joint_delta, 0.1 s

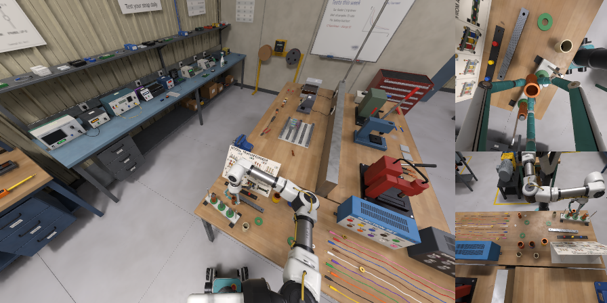R joints 79 31 -78 92 -99 97 99, 515 -58 185, 0 0 -100, -77 64 0, 29, tips 0 -19 198, 19 10 199, -19 10 199. Torso joints 491. Base. Camera 58 -10 1136, 68 -1 -73, -2 -100 0

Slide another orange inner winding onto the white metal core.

R516412497439499506528485t500508498i486493495m516493495 B500500500
